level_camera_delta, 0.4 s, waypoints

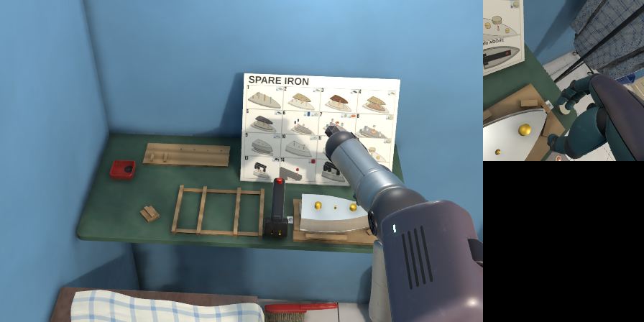R 321 1048 1014, -1 100 0, 94 1 33, 46, tips 15 16 124, 24 78 126, 6 77 125, -10 40 66, -22 39 59. Base. Camera 2014, 0 67 74, 100 0 0

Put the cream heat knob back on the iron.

R579517482500419499499t500500500i500500500m499500500r500500500l500500499 B500500500
